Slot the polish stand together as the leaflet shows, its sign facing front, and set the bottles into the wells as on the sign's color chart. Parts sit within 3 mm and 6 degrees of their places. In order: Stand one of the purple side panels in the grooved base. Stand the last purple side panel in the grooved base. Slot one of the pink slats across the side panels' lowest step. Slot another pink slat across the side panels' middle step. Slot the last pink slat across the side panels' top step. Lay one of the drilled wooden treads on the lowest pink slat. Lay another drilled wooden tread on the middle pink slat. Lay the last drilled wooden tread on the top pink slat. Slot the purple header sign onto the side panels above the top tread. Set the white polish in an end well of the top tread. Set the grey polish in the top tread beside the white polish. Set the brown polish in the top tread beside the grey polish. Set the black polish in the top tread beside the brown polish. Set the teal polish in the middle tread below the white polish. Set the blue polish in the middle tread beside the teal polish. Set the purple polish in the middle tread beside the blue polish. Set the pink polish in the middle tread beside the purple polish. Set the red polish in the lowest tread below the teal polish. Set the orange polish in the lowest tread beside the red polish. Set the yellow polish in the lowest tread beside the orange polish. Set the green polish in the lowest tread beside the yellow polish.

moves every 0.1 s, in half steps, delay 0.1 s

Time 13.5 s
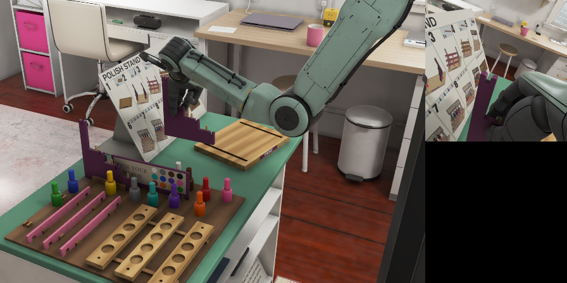C528 R479655590476596512550502586004t519545648i530568650m508568649r486551567e551616506

R578508567501506496500
R577508565501506496500
R580506564501508496500
R580504562
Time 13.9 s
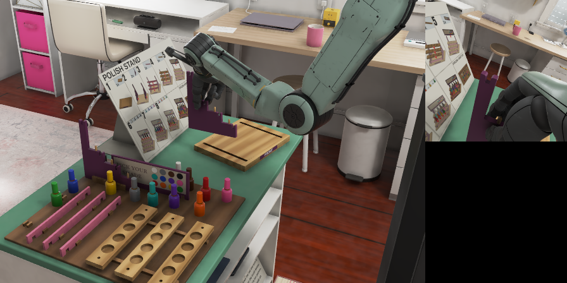C528 R496656605478597513554501584004t519545648i530568650m508568649r486551567e557617510

R581504560501506496500
R581504560501508496500
R578504561501506496500
R577504559501506496500
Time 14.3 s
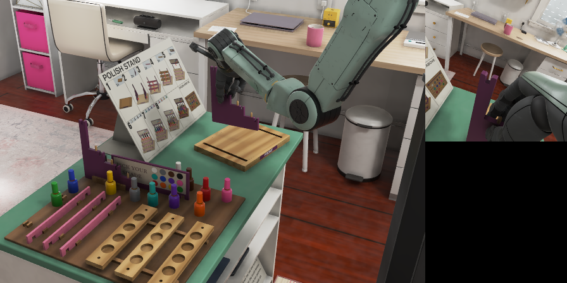C528 R514657619481597514558500581004t519545648i530568650m508568649r486551567e562617515

R568504553503506499500
R558506546503506499500
R548508538
R536510530501502498500
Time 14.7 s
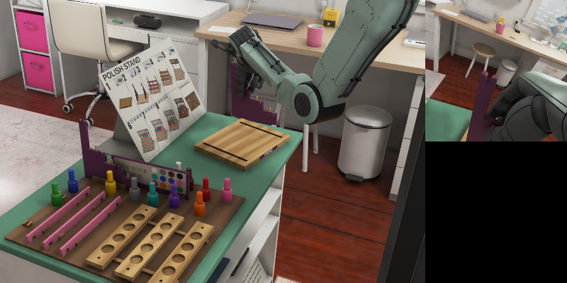C528 R530658631482597515561499579004t519545648i530568650m508568649r486551567e565616520

R525514519501502498500
R515514512501502498500
R507510505
hold
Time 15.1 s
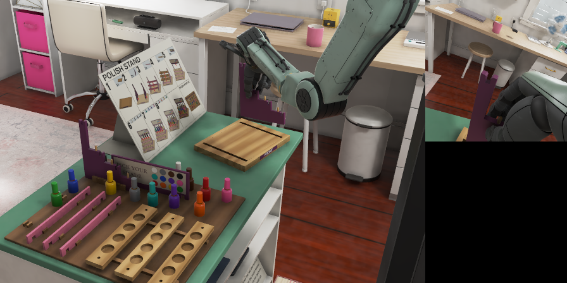C528 R537661636484597515563498578004t519545648i530568650m508568650r486551567e567615523

hold
R496508499504502499500
R494514498507502498500
R496518499504502499500
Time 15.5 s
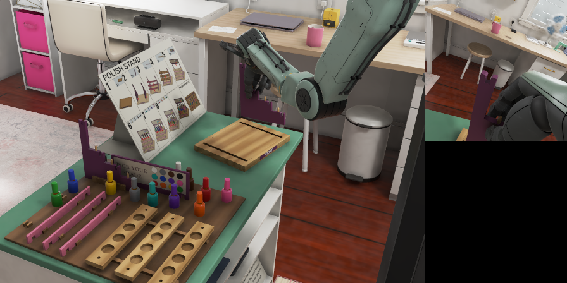C528 R536662636484597518563496577004t519545648i530568650m508568650r486551567e566616522

R498516499
R498510499503500499500
R498506499
R498502499500500500500
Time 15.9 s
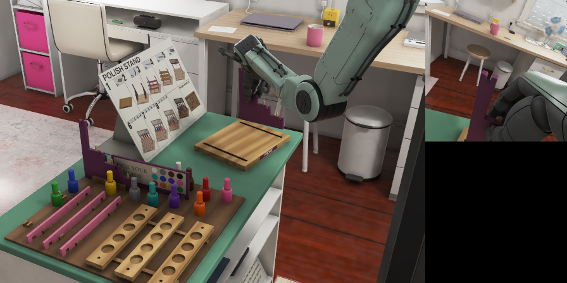C528 R536664636485597520564494577004t519545648i530568650m508568650r486551567e566616522

hold
hold
hold
R502502501
R502508501
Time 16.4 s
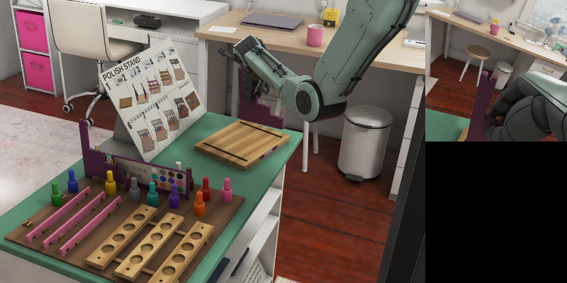C528 R536664636485597520564494577004t519545648i530568650m508568649r486551567e566616522

R501514498
R500516500
R500516500
R500514500
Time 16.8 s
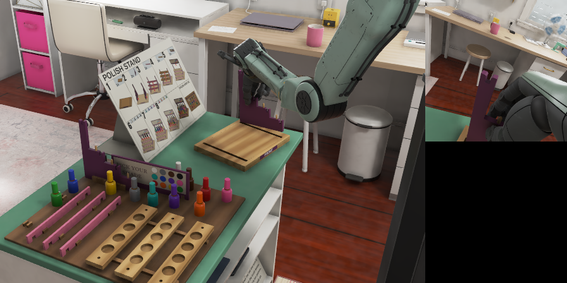C528 R536667636485597520564494577004t519545648i530568650m508568649r486551567e566616522

R500514500t502513496i499492497
R497510503
R494506504501500503500
R497506501504500506500
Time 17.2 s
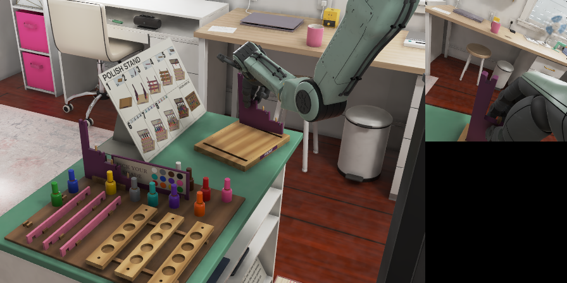C528 R535669637484597520564495577004t519544648i531567650m508568649r486551567e566616522

R506506496507500509500
R509506493507500509500
R510508491507500509500
R504508495
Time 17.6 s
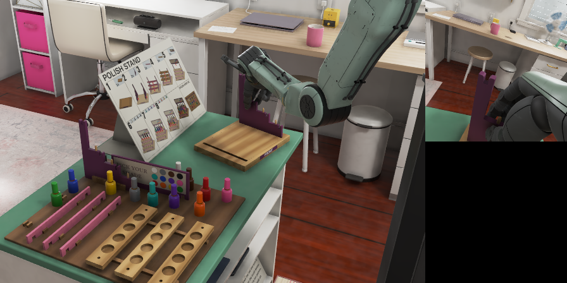C528 R536670636478594525564495577004t519544648i531567650m508568649r486551567e569618518

R501508498501500503500
R499504502
hold
hold
